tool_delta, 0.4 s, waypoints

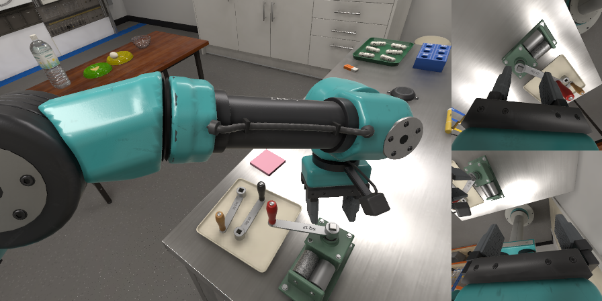R 227 238 82, 0 100 0, 71 0 -70, 94. L 137 416 271, 0 97 -26, -100 0 1, 52. Camera 584, -8 67 73, 99 12 0

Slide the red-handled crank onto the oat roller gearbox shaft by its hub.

R500500500 L490544439500500500506
